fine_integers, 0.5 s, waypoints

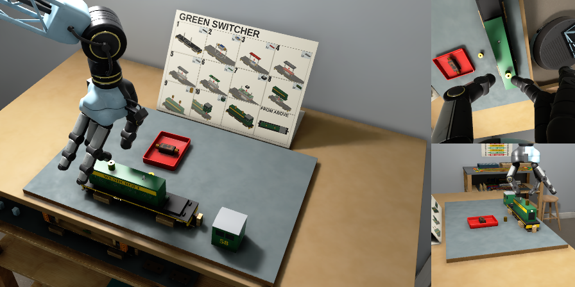R 519 -445 164, -1 0 -100, -74 67 1, 31, tips 0 -28 176, 30 113 167, 0 27 178, -30 115 165. Camera -246 -617 857, 75 -5 -66, -2 -100 5
51877,-44496,16388,12688,-28668,-80,3118,0,-2794,17580,3034,11284,16663,0,2653,17816,-3034,11498,16531

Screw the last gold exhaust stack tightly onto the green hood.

52849,-45926,16388,24692,-19380,-21,3692,0,-3125,17554,3034,12519,15668,0,2966,17826,-3034,12569,15662
